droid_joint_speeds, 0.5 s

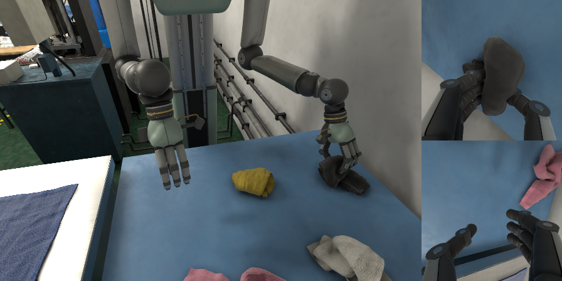R joints 1 2 -14 110 -9 -88 15, 525 -125 981, 37 6 -93, 92 14 37, 50, tips 0 -35 145, 23 32 146, 0 33 147, -23 33 146. L joints -5 -5 22 100 1 -68 -3, 501 385 884, 42 13 -90, -84 -33 -44, 20, tips 0 24 145, 23 -14 147, 0 -14 147, -23 -14 147. Torso joints 936. Base. Camera 904 -99 1378, -77 14 -62, 19 98 -2

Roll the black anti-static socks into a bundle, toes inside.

[0.00, 0.00, 0.00, 0.00, 0.00, 0.00, 0.00, 0.60, 0.000, 0.000, 0.000, 0.000, 0.000, 0.000, 0.000, 0.000, 0.000, 0.000, 0.000, 0.000, 0.13, 0.09, -0.04, -0.13, 0.04, -0.34, 0.01, 0.85, 0.000, 0.000, 0.000, 0.000, 0.000, 0.000, 0.000, 0.000, 0.000, 0.000, 0.000, 0.000, 0.000, 0.000, 0.000, 0.000]
